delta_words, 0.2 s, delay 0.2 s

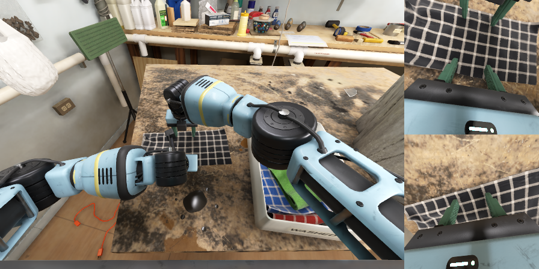R -72 461 435, -1 99 13, 100 1 0, 62. L -70 464 308, 0 78 62, 100 0 0, 62. Base. Head 0 47. Camera 481, 0 73 68, 100 0 0

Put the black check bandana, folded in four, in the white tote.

R down 8 L right 0 E500501
